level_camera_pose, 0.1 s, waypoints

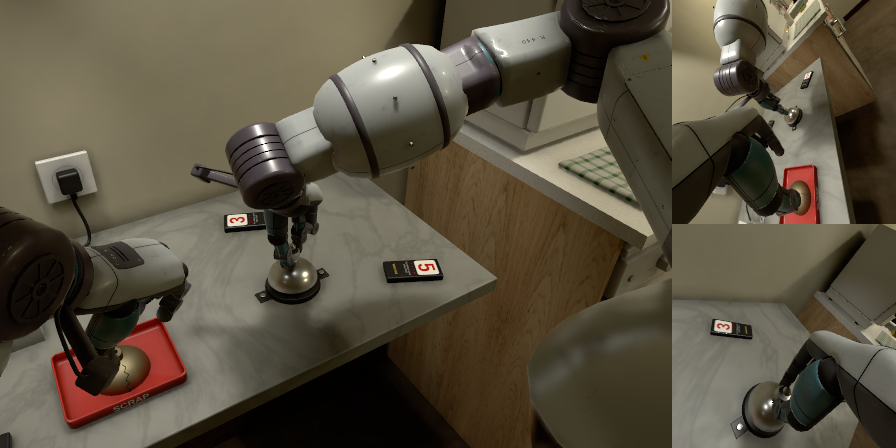R -59 563 711, -3 100 0, 41 1 91, 9, tips 22 36 153, 24 76 154, 9 56 78. L -207 452 421, -24 95 21, -51 6 -86, 38, tips 22 -18 153, 22 -99 155, 8 -54 93. Camera 640, 1 58 81, 100 -2 0
R485641428497600500541501591009t500500500i500500500m500500500 L448613355476595521449506414038t500500500i500500500m500500500

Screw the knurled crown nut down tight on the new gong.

R485641428499600500565500576000t503514496i502486496m500499501 Li500499500
